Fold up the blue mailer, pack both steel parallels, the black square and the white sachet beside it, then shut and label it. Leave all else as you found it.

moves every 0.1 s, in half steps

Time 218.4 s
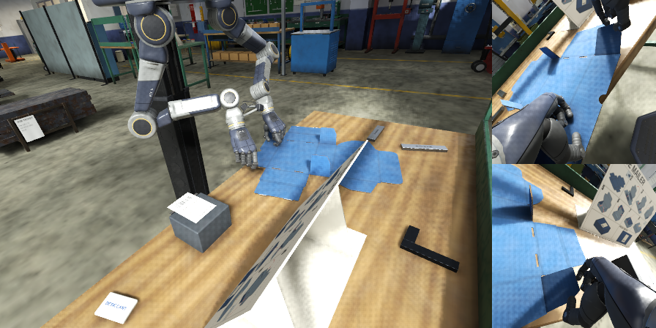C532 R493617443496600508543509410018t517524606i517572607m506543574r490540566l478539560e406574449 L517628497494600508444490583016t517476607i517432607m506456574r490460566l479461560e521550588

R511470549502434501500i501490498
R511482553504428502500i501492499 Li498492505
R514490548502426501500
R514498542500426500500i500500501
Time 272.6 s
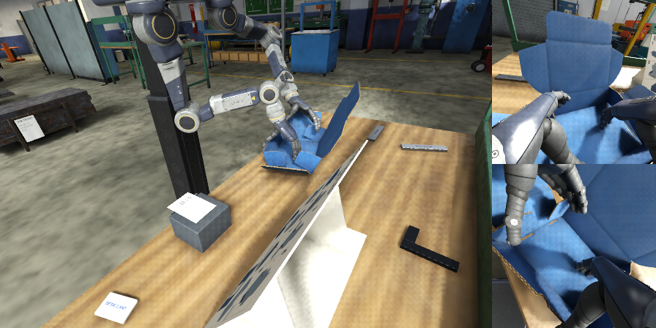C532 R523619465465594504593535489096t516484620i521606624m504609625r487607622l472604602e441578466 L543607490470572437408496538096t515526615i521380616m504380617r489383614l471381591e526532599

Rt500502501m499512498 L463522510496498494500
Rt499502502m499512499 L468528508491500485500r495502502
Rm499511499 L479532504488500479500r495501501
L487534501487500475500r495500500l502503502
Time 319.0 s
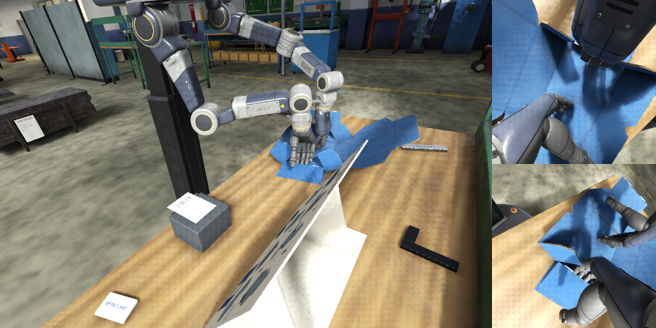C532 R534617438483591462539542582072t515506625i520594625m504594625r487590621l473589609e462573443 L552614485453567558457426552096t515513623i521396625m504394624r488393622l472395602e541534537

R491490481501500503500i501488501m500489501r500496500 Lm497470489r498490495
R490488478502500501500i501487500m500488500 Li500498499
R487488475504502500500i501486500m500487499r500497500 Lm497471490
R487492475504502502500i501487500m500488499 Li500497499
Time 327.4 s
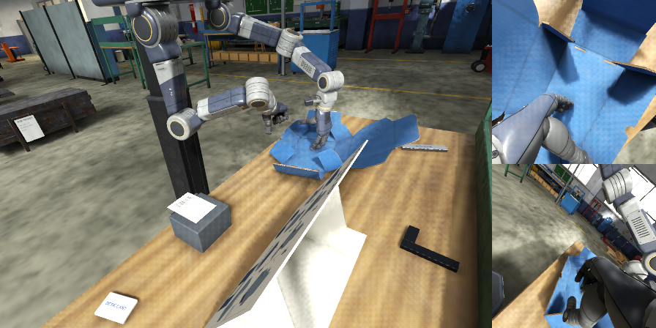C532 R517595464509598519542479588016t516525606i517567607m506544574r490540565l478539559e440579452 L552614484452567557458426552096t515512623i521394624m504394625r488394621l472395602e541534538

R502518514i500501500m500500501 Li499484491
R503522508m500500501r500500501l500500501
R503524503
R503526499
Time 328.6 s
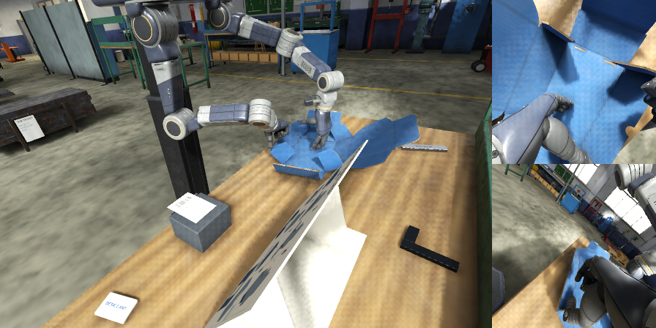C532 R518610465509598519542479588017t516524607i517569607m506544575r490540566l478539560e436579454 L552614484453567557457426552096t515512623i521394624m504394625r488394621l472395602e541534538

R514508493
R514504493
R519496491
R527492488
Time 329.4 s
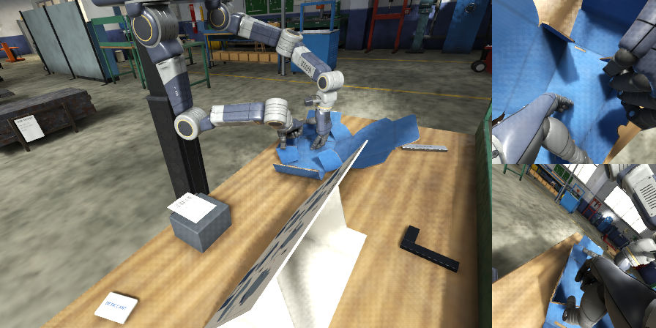C532 R530609459509598519542479588017t517525606i517569607m506544575r490540566l478539560e447578449 L552614484453567557457426552096t515512623i521394624m504394625r488394621l472395602e541534538

R542512480
R534516483t500499500 L491526509504498502500
R522518490 L488530512494492493500i499485492
R511518496 L485532513486490487500m502475493e503512552
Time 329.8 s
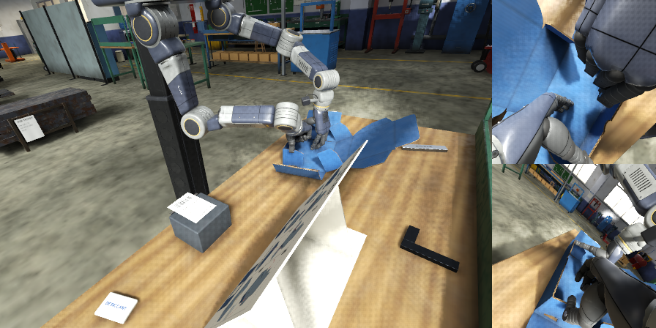C532 R536611456509598519542479588016t517525605i517569607m506544575r490540566l478539560e454576446 L551615485455573551451432555096t515512623i521394624m504395625r488394621l472395602e542534542

L484534515484488486500
Rt500498502 L485534513484488486500i499485492
R500510500500500500500 L484534510486488487500m501474492
Rt500497503 L484534510486488487500i500491494
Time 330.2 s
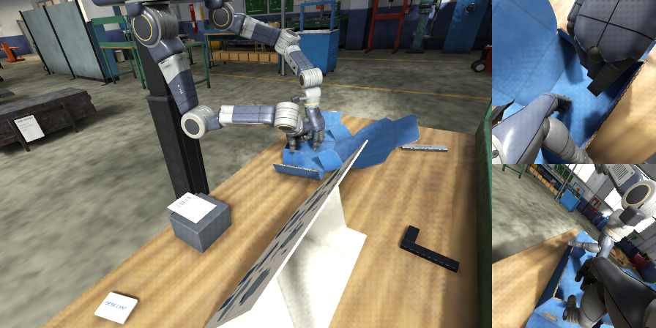C532 R537611456509598518542480588015t517526605i517569607m506544575r490540566l478539560e454576446 L549617486465587534436451559096t515512623i520384620m505396625r488394621l472395602e542536557

L483534512486488487500i500495497
R500494500 L484530510489490491500i501500500m500472492e489514530
R498460499t499496503 Li501507503
R500430491 Li501509504m500474493
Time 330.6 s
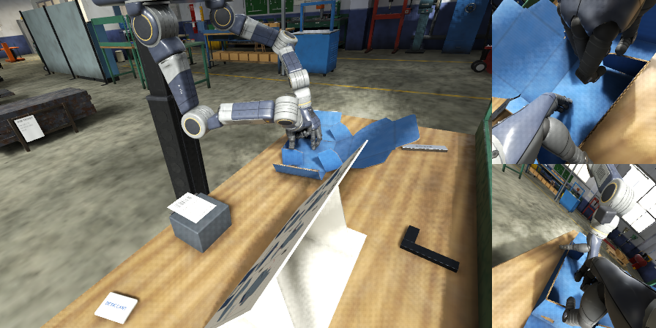C532 R536605456509598518542480589019t517523608i517569607m506544575r490540566l478539560e454576446 L548619487472593524429463560096t515514622i521391623m505394624r488394621l472395602e540537565

R499424478t500501499
R496430465 Lt499497501m500476494
R494438451 L498522504
R492444439 Lm499477494
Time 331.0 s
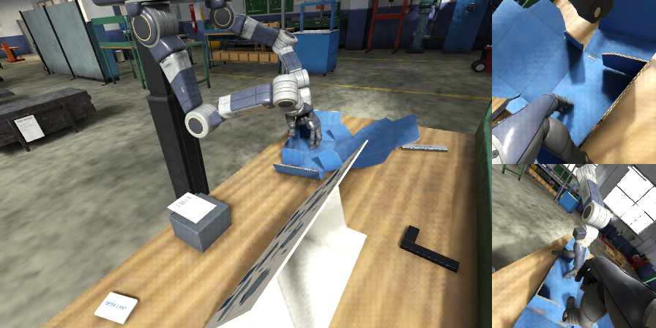C532 R535590447509598518542479588017t517524607i517569607m506544575r490540566l478539560e459574443 L547619487472593524429463560096t515514622i521396625m504394624r488394621l472395602e540537565

R490446434 Lt500496502m499477495
R492458444 Lm499478495
R497480472 Lt500495501
Lt500495502m500479496
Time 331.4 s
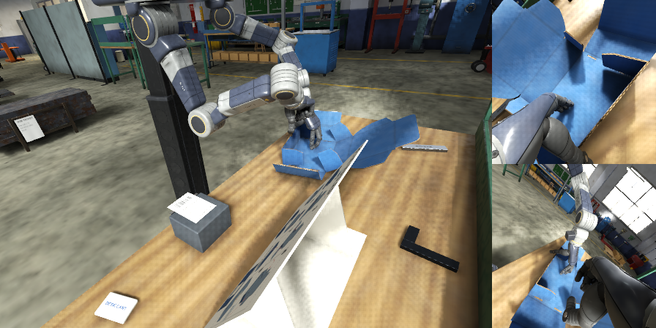C532 R533582438509598519542479588017t517524607i517569607m506544575r490540566l478539560e463571438 L547619486472593524429463560096t515512623i521396625m504394624r488394621l472395602e540537565

hold
Lm500479496
hold
Lm500480496
Rt500497504i499507504m500501503
R503502499t501482513i499525508m499508518r499501511l500500502
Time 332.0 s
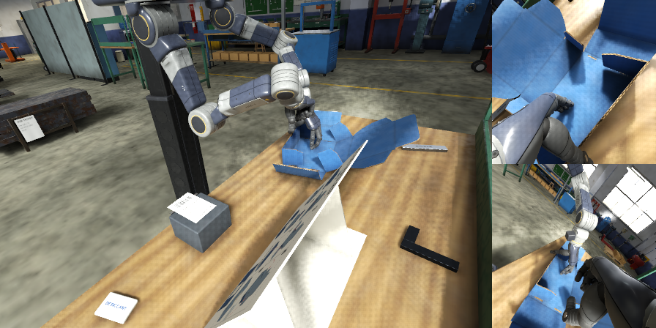C532 R533582439509598519542479588019t517523608i517571609m506544575r490540566l478539560e463571438 L548619486472593524429463560096t515513623i521396625m504394624r488394621l472395602e540537565

Rt500463513i501544505m498540539r497521539l500504526 Lm500480497
Rt498449498i504545498m498573532r496561546l495535545
Rt496461488i505532491m499571512r498586522l490576526 Lm500481497
Rt497478486i503516492r501560500l492575497 Lt499496501
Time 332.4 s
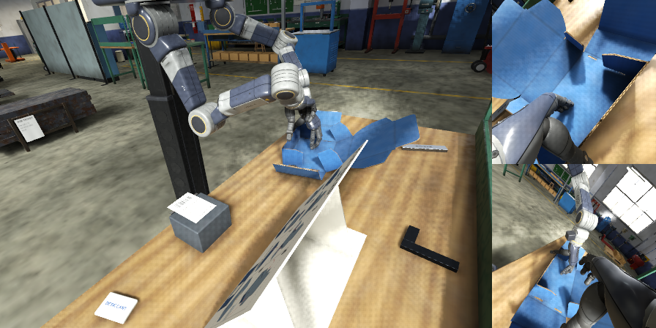C532 R533582439509598519542479588096t515471614i520623611m504612616r486599616l471577607e463571438 L548619486472593524429464560096t515512623i521396625m504395625r488394621l472395602e540537565

Rt500493492m500519492r502525492
Rr500511494l501514489
Rt501499499l501505495
Rr500505497l500503496
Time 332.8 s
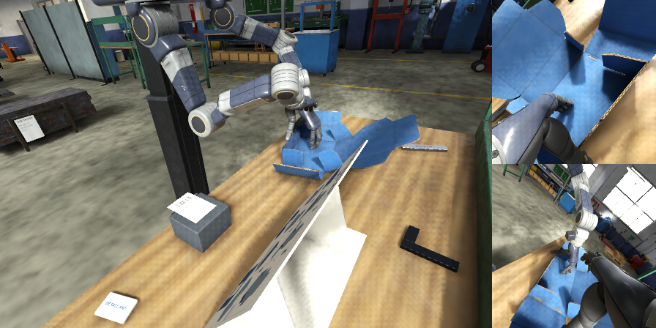C532 R533582439509598519542479588096t515464606i521630607m504630608r487630606l470622587e463571438 L548619486472593524429464560096t515511623i521396625m504395625r488394621l472395602e540537565

R504502500501504503500t500504504i501495505m500495505r500495504l501498503 Lt500497500
R513498501508518510500t500509508i501492507m500492507l501498503
R520494505516534518500t500507505i500497502m500498501r500495504 Lm500480496
R522492505518540519500t500500501i500497502m500497502r500497503l501498502e503504517
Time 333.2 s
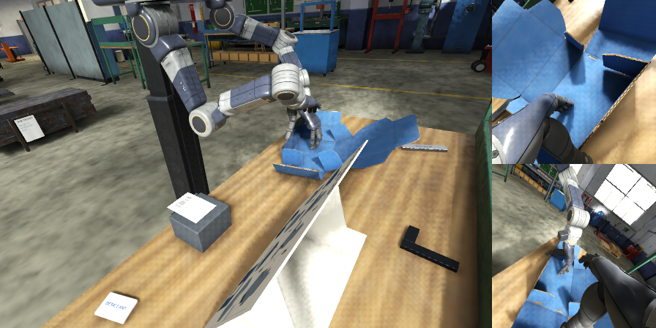C532 R535581439505597524555478580096t515471612i521624612m504625613r487625609l471621589e464571438 L548619486473593524429464560096t515509623i521396625m504395625r488394621l472395602e540537565

R522494505518540519500t500500501i500496504m500496504r500496503l501497504 Lt500498501
R522494505518540519500t500501501i500497503m500496504
R522494505518542519500t500503502i500497502m500497502 Lt500498500
R522494505520542520500t500506503i500495502m500497501 Lm499479496
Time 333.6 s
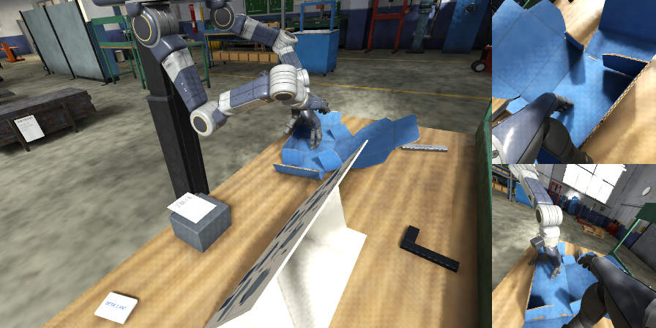C532 R539580441500593536580479556096t515472614i521620615m504621616r487621612l472616593e463572442 L548619486472593524429464560096t516510623i521396625m504395625r488394621l472395602e540537565

R521494507520540520500t500517508i500489505m500494502
R521494507517540521500t500501500i500499500m500499500
R521494507517540521500t500508503i500497502m500498501 Lt499499500
R520492505518540519500t500492496i500506497m500503499 Lm500479495
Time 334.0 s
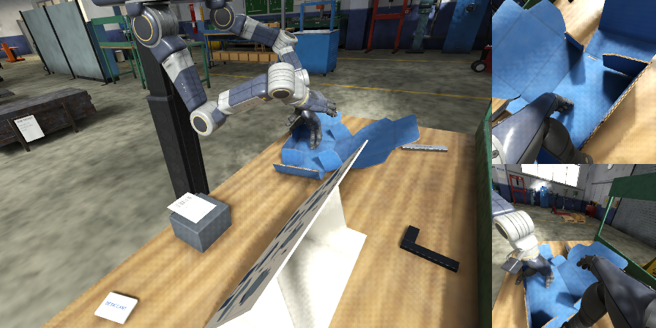C532 R544578444499587549596487526096t515480618i521615617m504618617r487621612l472616593e463573444 L548619486472593524429464560096t516509623i521396625m504395625r488394621l472395602e540537565

R519494506518540519500i500505498
R519494506518540519500
R519494506520540520500 Lm500478495
R519494506519542522500
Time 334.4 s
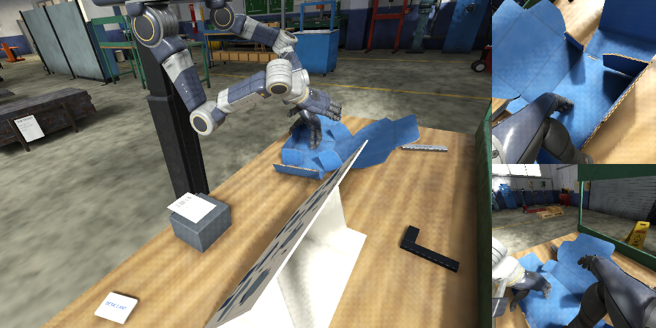C532 R548576446503579561600501494096t516474615i521620615m504620616r487621612l472616593e462574447 L548619486472593524429464560096t516509623i521396625m504395625r488394621l472395602e540537565

R521496507517540521500 Lt498499501
R521498507518538519500
R522508505517536516500
R528528502511528514500 Lm500479496
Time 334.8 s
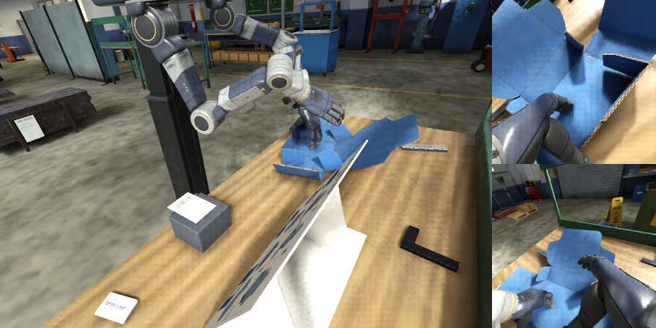C532 R552575447510573568594516469096t516474615i521620615m504620616r487621612l472616593e462574449 L548619486472593524429464560096t515511623i521396625m504395625r488394621l472395602e540537565

R533550500508520510500
R536574499
R533594495502504501500
R521604496
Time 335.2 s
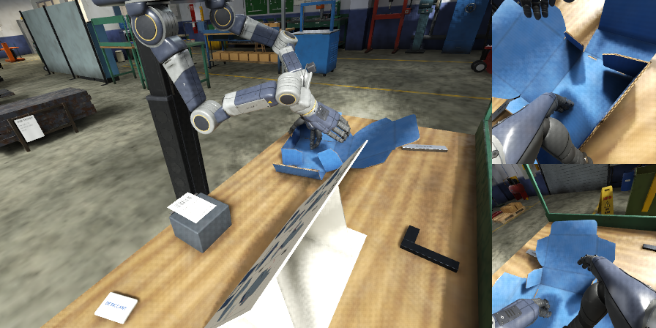C532 R560590448514569571588524459096t516474615i521620615m504620616r487621612l472616593e461574450 L548619486472593524429463560096t515511623i521396625m504394625r488394621l472395602e540537565

R510600498
R497568503
R487534505
R484516506
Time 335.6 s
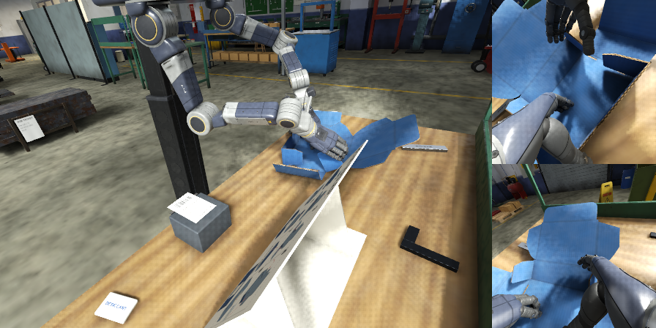C532 R559605448514569571588523459096t515474615i521620615m504620616r487621612l472616593e457576451 L548619486472593524429463560096t515511623i521396625m504395625r488394621l472395602e540537565

R486510507 Lt500497501
R483508508497500497500r500499501
R478504510495500491500
R475504513496500489500r498497502
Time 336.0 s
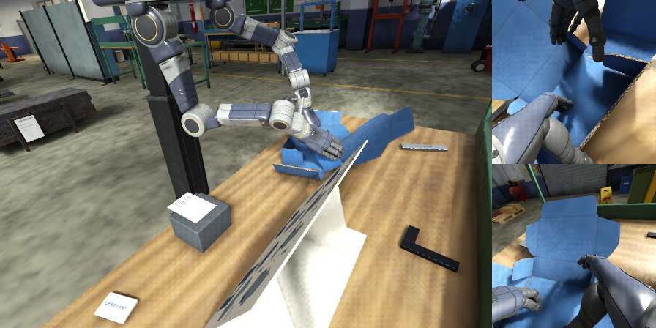C532 R555606450518571568589518458096t515474615i521620615m504620616r489623611l472616593e451577453 L548619486472593524429463560096t515511623i521396625m504395625r488394621l472395602e540537565

R472506514496500489500
R469506515497500492500r497496503
R469506515498500495500
R469510515498500495500r496495503 Lt500497500
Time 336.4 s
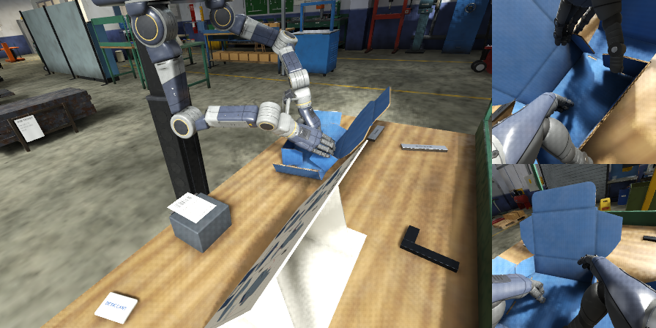C532 R549606452524572566590509457096t515474615i521620615m504620616r489623612l472616593e441579455 L548619486472593524429463560096t515511623i521396625m504394625r488394621l472395602e540537565

R469514515498500495500r496495503 Lm500480496
R467516514r496495503
R470518513500500500500
R482514510r497495502
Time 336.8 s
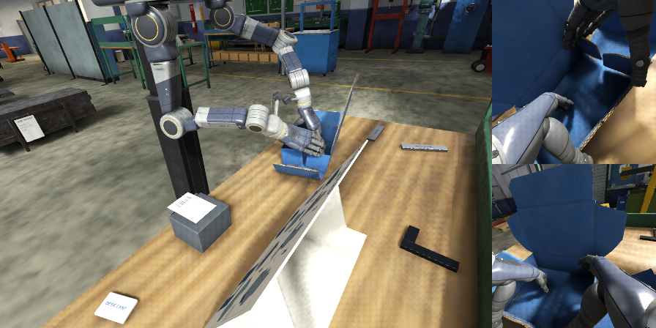C532 R543607455527572563590504457096t516474615i521620615m504620616r488621613l472616593e431579456 L548619486472593524429464560096t516509623i521396625m504394625r488394621l472395602e540537565

hold
hold
Rr497499501l500502498
R501506498504500502500
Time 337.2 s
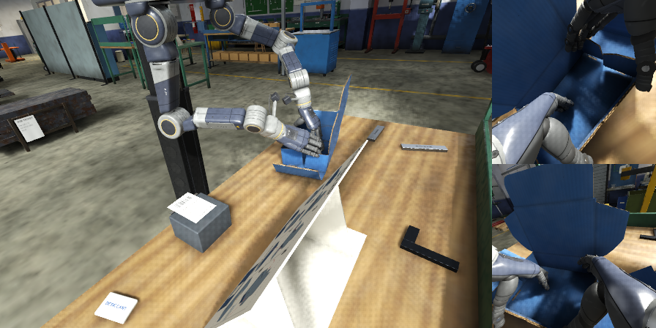C532 R542608456527572564590504457096t516474615i521620615m504620616r487618614l472617592e430579456 L548619486472593524429464560096t516509623i521396625m504395625r488394621l472395602e540537565

R500506500t500495497i500505496m500506496r497505496l498505494
R498510504t500494495i500506495m500506495r498506495l498505494
R495512506t500495496r498507494l499505494
R492514507501500498500r498505496l499504495
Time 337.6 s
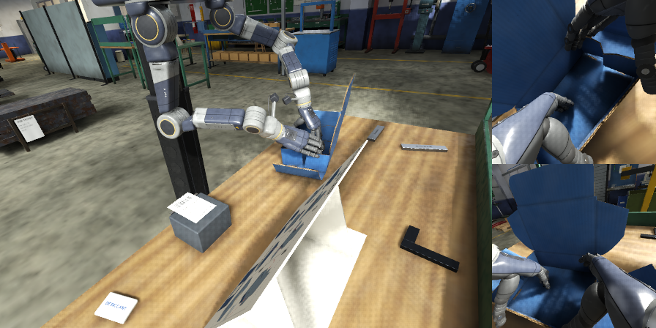C532 R541609457527572564590504457096t515468610i521625611m504626612r487625609l470621588e429579456 L548619486472593524429464560096t516509623i521396625m504395625r488394621l472395602e540537565

R492516507498500495500l500502497 Lt498498501
R495520506494500489500l500502497
R495524506493500481500
R496528505490500478500r498500501 Lt499497500
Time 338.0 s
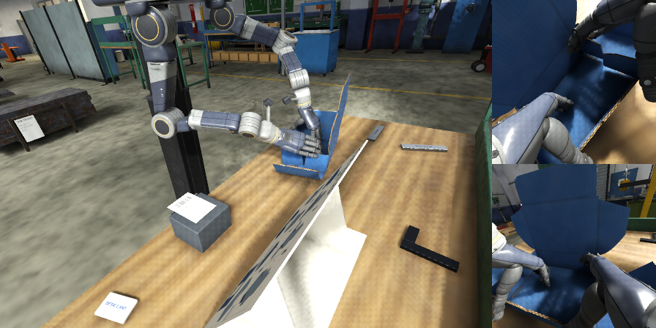C532 R540612458534572561590492458096t516468610i521626611m504626611r487629606l470623586e424579457 L548619486472593524429464560096t515511623i521396625m504394625r488394621l472395602e540537565

R497528503490500478500r498499501
R498522499495500487500t498501500r498498502
Rt497502501 Lt500503501
R503514499t496502501r498498502l500501498 Lt501504500
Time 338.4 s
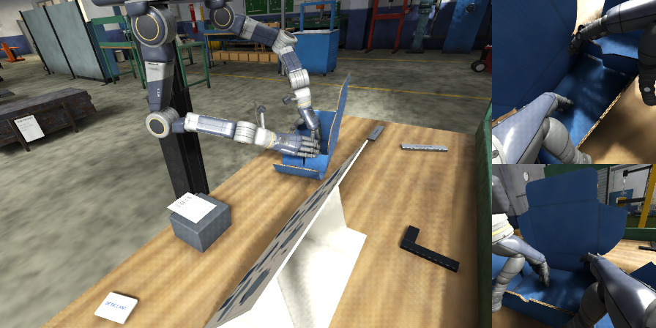C532 R540614458542571557589481458096t518466609i521626611m504626611r487628607l470623586e420578457 L548619486472593524429464560096t514509623i521396625m504394625r488394621l472395602e540537565

Rt495503502r498498502 Lt501504500
Rr498497502 Lm499480496
Rt495503502
Rt495503502
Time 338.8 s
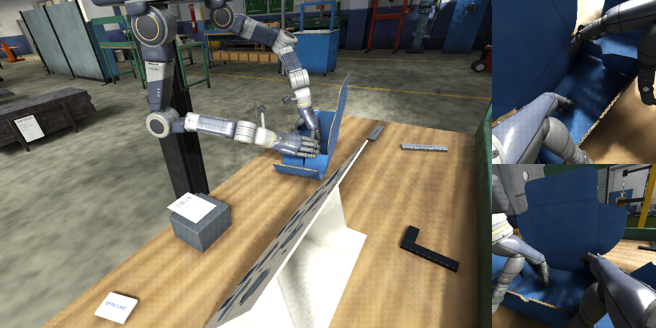C532 R540614458542571557589481458096t517467610i521626611m504626611r487627608l470623586e420578457 L548619486472593524429464560096t515513623i521396625m504394625r488394621l472395602e540537565

Rt494503501l500502497 L498520504t500495502i500505501m500497500r500505500l501504502
Rt494503501 L498506505t500488502i500512501m500510501r500512500l501509505
R502516501l499502496 L496484505m500512500r500512500l500507504
Rt495502501r498498501l499502496 L491444505t500505499i500507499m500513501r500512500
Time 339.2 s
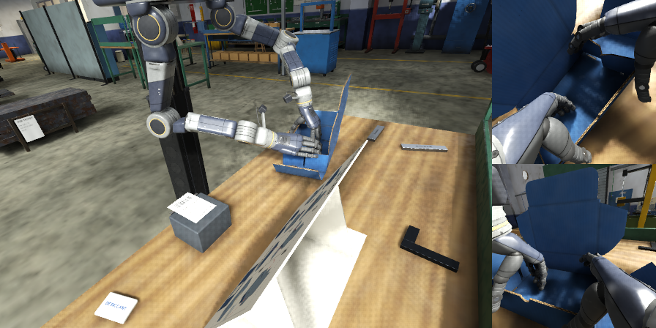C532 R540614458542571556589481458096t516467610i521626611m504626611r488627608l470623586e420578457 L547616487470592526430460559081t515502625i521408626m504405625r488406621l472403606e540537565

Rl499502496 L490412507501500503500i500507499m500512500r500512500l500507503e516456518
R497516501l499502496 L493408515498500499500t500508498i500510499m500512500r500511500l500511503e513452530
R497516501l499502496 L503416528495498496500t500498501i500504500m500507500r500502500l500510502e503460541
Rr498498502l500502496 L517432545492496490500t500478503i500505500m500502499r500501500l500505500e491466568
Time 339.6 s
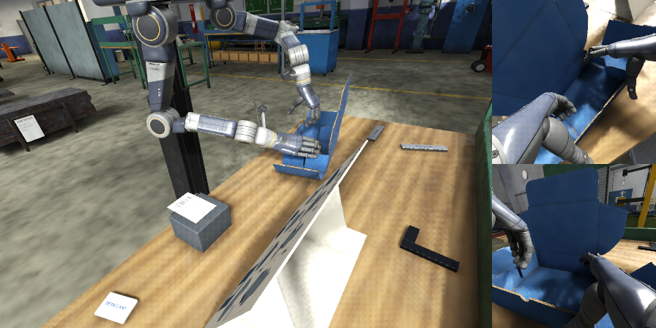C532 R540614458542571556589481458096t515467610i521626611m504626611r488627608l469624585e420578457 L547596492472593522428464560078t515509624i521416625m504416625r488416622l472416610e542528572

Rl500502496 L529450561488496483500t500492501m500503500r500502500l500502500
Rl500502496 L538464576484496482500t500491499l500501500
Rr498498501 L544476583483496479500t500496498m500503500
Rl500502496 L545490586483496479500t500491499e431494600
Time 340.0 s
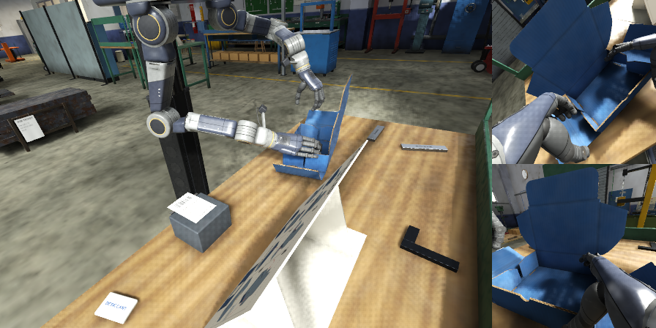C532 R540614458542571556589481458096t515467610i521626611m504626611r488626608l470624584e420578457 L556589509487599510422484560060t515494624i521420625m504419625r488419622l472417609e533524594

Rt495503501 L544502583486496483500t500495500i500503500m500502500e427494590
Rr498499501 L545514586488496483500t501480499i500511499m500506499e422500575
L544522583490496484500t500496500i500499500m500499500e423504564
Rl500501497 L543530581491496487500t499500500i500496500m500498500e431504550
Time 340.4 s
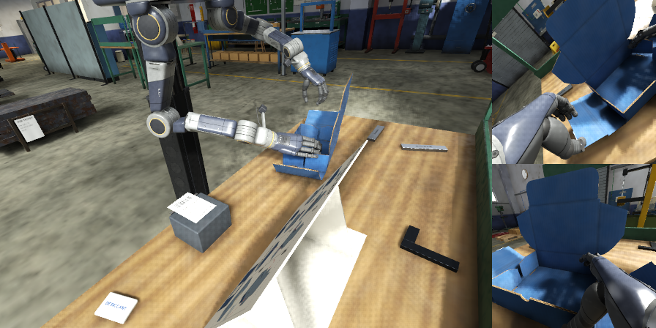C532 R540614458542571556589481458096t515468610i521626611m504626611r488626608l469625584e420578457 L567593528499600500419499559045t516483624i521423625m504421625r488419622l472417609e516524611

Rr498499500l500501497 L539538575492498488500e442506535
Rt494502501l500501497 L529554557493498490500e458514520
Rl500501497 L520570538496498494500
Rr498500501l500501498 L511586518
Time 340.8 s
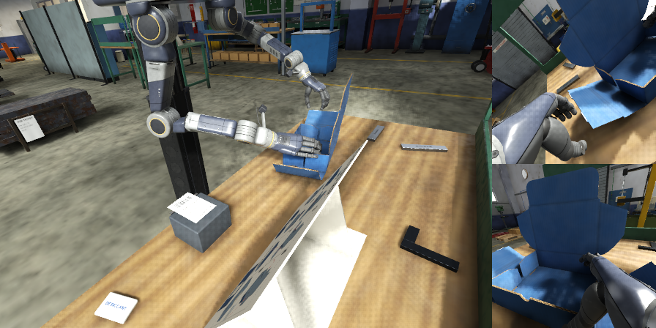C532 R540614458541572556589482458096t515468610i521626611m504626611r488626608l469625584e420578457 L572604539505600496419506558051t515486624i521420625m504420625r488419622l472417609e506527616

Rt495501500 L504586506
L499552497
hold
hold
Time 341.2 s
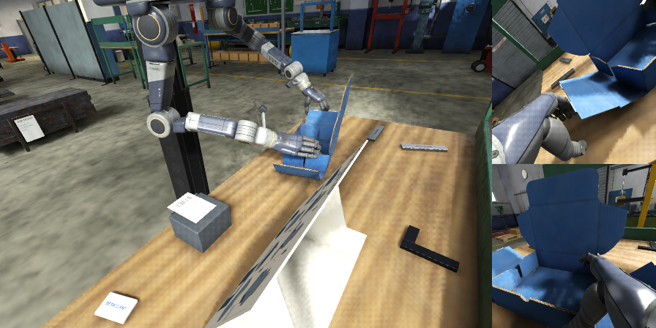C532 R540614458542572556589481458096t514467610i521626611m504626611r488627608l470624584e420578457 L573616539505600496419506558051t515486624i521420625m504420625r488419622l472417609e505535613

Rt496502501l500501498
L500500500
Rr498499500
L496484489
Rl500501498 L490460474498500499500
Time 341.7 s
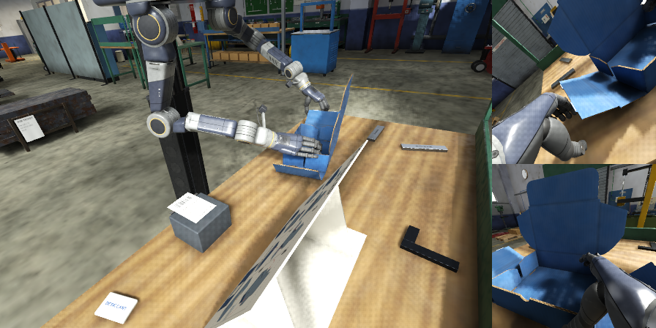C532 R540614458542572556589481458096t515467610i521626611m504626611r488627608l470624584e420578457 L572614539505600496419506558051t515486624i521420625m504420625r488419622l472417609e505535613

Rt496501500 L486446463497506497500
Rl500501498 L482444457498514495500
Rl500501498 L478450451498518495500
Rl500501498 L475456447495520496500
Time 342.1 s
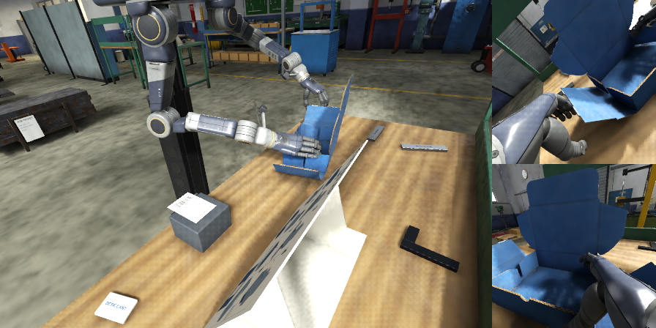C532 R540614458542572556589481458096t515466609i521626611m504626611r488627608l470624584e420578457 L569603530508599494424510564051t515486624i521420625m504420625r488419622l472417609e506532614

Rl500501498 L476464445495526496500
Rl500501498 L480470443495534496500
Rl500501498 L479480440495538498500e566428479
Rl500501498 L479488440493538497500i501499500e575418466
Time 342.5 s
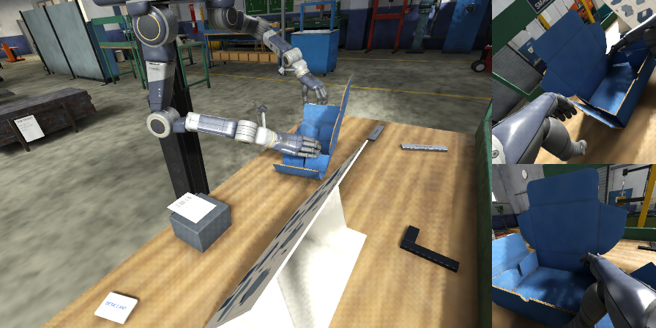C532 R540614458542572556589481458096t515466609i521626611m504626611r488627608l470624584e420578457 L565596519509599489439515578051t515486624i521420625m504420625r488419622l472417609e517521612

Rl500501498 L478498446495538498500
Rl500501498 L486508458496536498500
Rl500501498 L499510469496536498500e602350351
Rl500501498 L507504470495538498500e566408372
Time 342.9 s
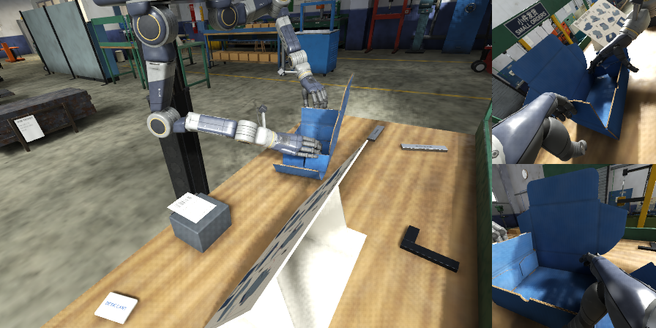C532 R540614458542572556589481458096t515466609i521626610m504626611r488627608l470624584e420578457 L562597509507598482467519592051t515486624i521420625m504420625r488419622l472417609e537494590

Rl500501498 L498506466494544499500i500499501e533480427
Rt495503501r497500501l500501498 L494516469494544499500e521518459
Rl500500498 L495522472495546502500e520530461
L498524471497546503500i501496500e520540461
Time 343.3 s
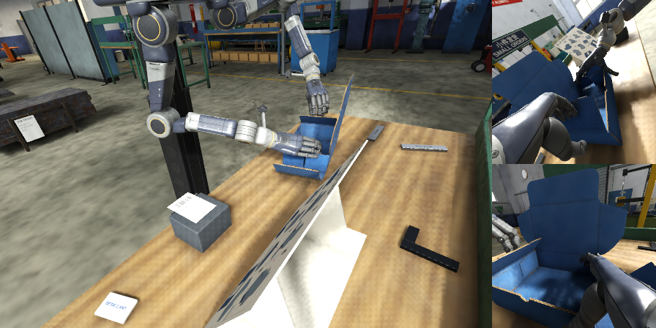C532 R540614458542572556589481458096t515466609i521626611m504626611r487628608l469624584e420578457 L562599502500597476500524597050t515486624i521423626m504420625r488419622l472417609e543494578

L500526471497544501500i501495500e516546464
Rr498498501 L501528474498542499500e515552461
L503528479500540500500i501495500e513550462
L506528483501534498500e507548466
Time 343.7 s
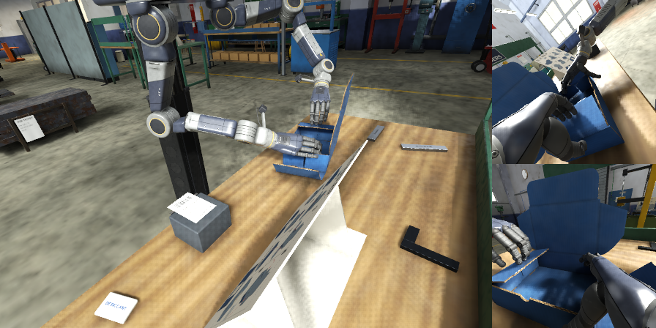C532 R540614458542572556589481458096t515466609i521626611m504626611r487627608l469624584e420578457 L562604498493597476527525593052t515486624i521420626m504420625r488419622l472417609e547504569

L502528486501526498500e503546475
L499530487i499501500e499542488
L496528489i499502500m500498501e498538499
L497516492i499502500m500498502e497518501
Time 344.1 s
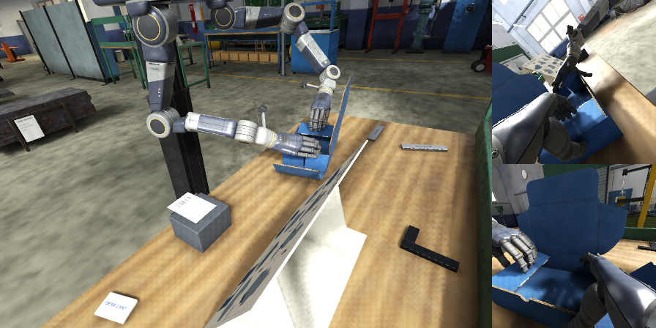C532 R540614458542572556589481458096t515466609i521626611m504626611r487627608l469624584e420578457 L562610495489597478542525587054t515488624i521418626m504421624r488419622l472417609e547513566

Li500502500e500508500
L500502496500500500500m499499501
Lt500497500
Rr498499500l501501498
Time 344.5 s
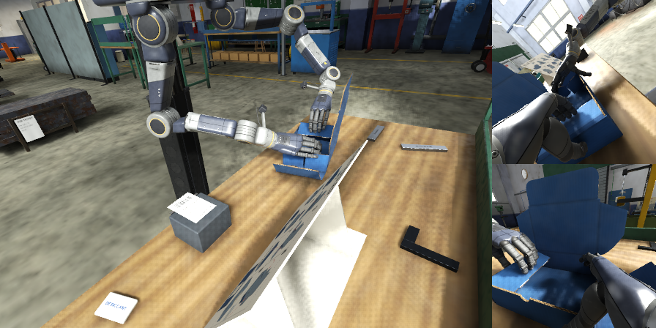C532 R540614458542572556589481458096t515466609i521626611m504626611r487627608l469624584e420578457 L562612495489597478542525587055t515489624i521420626m504418626r488419622l472417609e547514566

Lt501496500
L500502496503498497500t500499500i500505500r500505500l500504500
L500510496515498491500m500501500e504488491
L498516495525498487500t500497500i500501500r500505500l500505500e506480483
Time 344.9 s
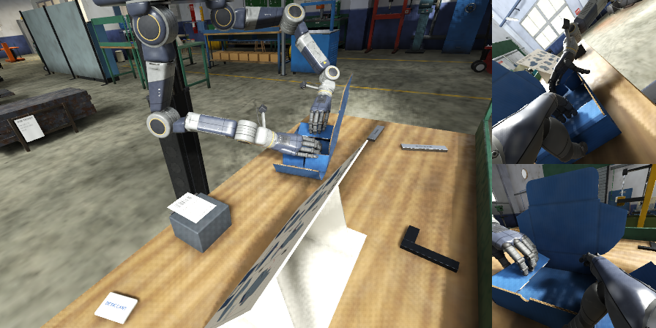C532 R540614458542572556589482458096t515466609i521626611m504626611r487626608l470624584e420578457 L562613495493599485542517589053t515489624i521422626m503419626r488423622l472421609e547513565

L500518496528500486500t501491499i500502499m501503499e506476472
Rt495502501r498500500 L501518498528500486500t501490499i500502499m501503499r500502500l500503500e506478468
L500518500520500489500i500503500r500502500e503486473
L501518503514500493500t500494500i500504500m500503500r500503500l500502500e501496483
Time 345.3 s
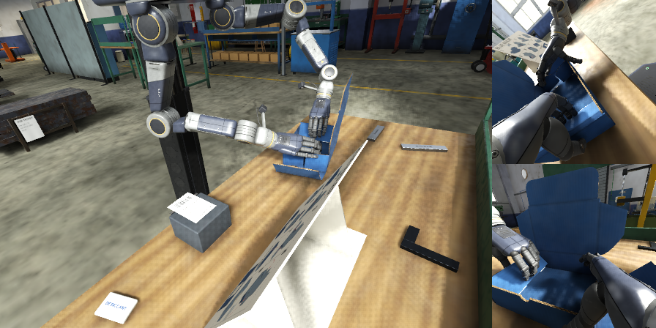C532 R540614458542572556589482458096t515466609i521626611m504626611r487626608l470624584e420578457 L563617496501600503543497590044t515482624i521424625m504422625r488426622l472424609e548508559

L501516503509500495500t500495500i500504500l500502500e500508496
Rr498500501 L501514503t499495500i500504500m500503500r500503500l500503500
L502512505t499495500i500504500m500503500r500503500l500503500
Rt495503501l500501498 L504512506t500493499i500505500m500503500l500503500e498516510
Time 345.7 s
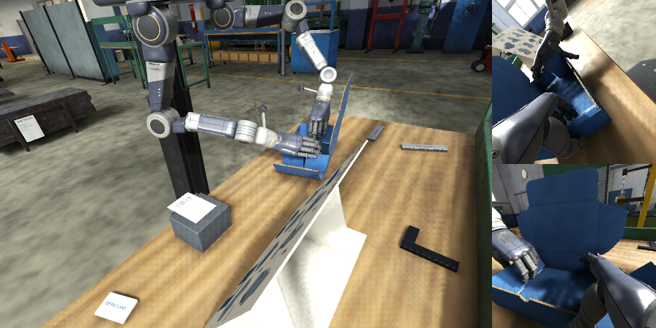C532 R540614458542572556589481458096t515466609i521626611m504626611r488627608l470624584e420578457 L563619497503600505543494590037t515479624i521428625m504425625r488429622l472427609e548510559

L504508506t501493499i500505500m500504500r500503500l500503500e497520516
L504504506497498501500t501493499i500506500m500504500r500503500l500503500
L504502506497500503500t500493499i500507499m500504500r500503500l500503500
L504500506497500503500t500493498i499508498m500504499r500504500l500503500e494512517
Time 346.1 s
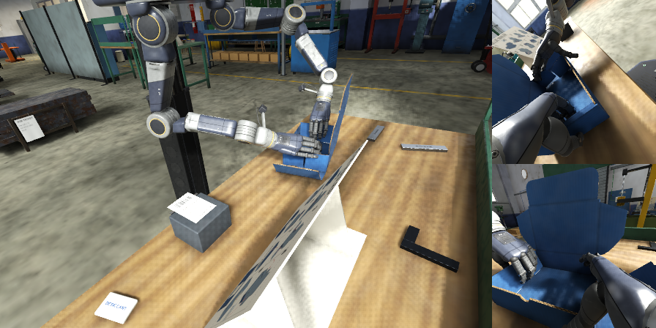C532 R540614458542572556589481458096t515466608i521626611m504626611r488627608l470624584e420578457 L564620498501600503543496590025t515471623i521432625m504431625r488433622l472431609e547514562

L504496506496500500500t500492498i499509498m500504499r500504500l500504500e495512522
Rr498499500 L502496505496500500500t500492498i500508498m500504499e495510520
L501498503t500493499i500507499r500502500
Rl500501497 Lt500493499i500508498m500503500r500502500l501502500
